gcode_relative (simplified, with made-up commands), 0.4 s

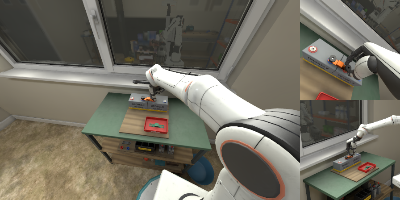R 538 400 144, 0 0 -100, 96 30 0, 1, tips 7 51 177, 36 83 178, 10 63 99, -14 58 89, -30 58 80. Camera 16 192 645, 66 30 -69, 41 -91 0

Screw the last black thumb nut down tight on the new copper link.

G91 G1 X0.0 Y0.1 Z0.0 A0.0 B0.0 C0.0 S0.0
M100 (thumb) 6.0 0.1 -2.6
M100 (index) -6.1 1.0 -0.1
